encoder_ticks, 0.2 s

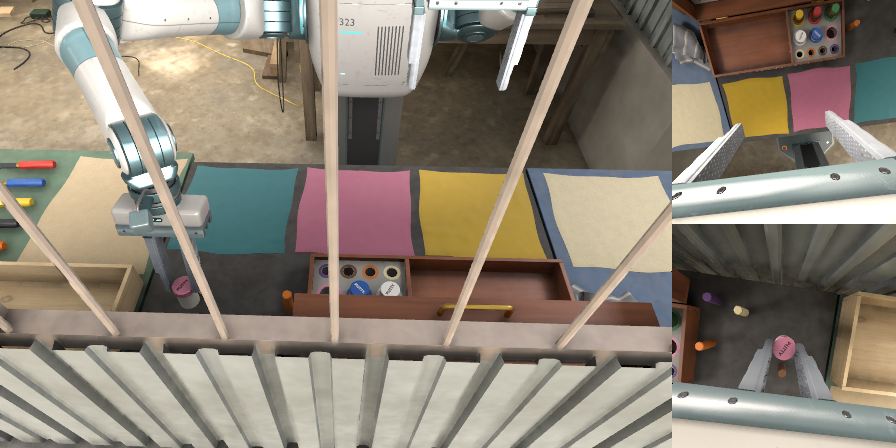R joints 118 39 -120 82 -75 73 -142, 735 -321 129, 21 0 -98, -1 -100 0, 34. L joints 141 26 -106 92 -45 97 -118, 509 118 375, 0 0 -100, 0 -100 0, 128. Torso joints 554. Base. Camera 1144 -45 784, -64 -3 -77, -3 100 -1
3386,2497,687,2982,1194,2876,429,34,3650,2347,837,3099,1534,3151,708,128,554,0,0,2048

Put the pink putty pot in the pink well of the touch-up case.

3396,2445,692,3028,1199,2866,515,32,3650,2347,837,3099,1534,3151,707,128,554,0,0,2048
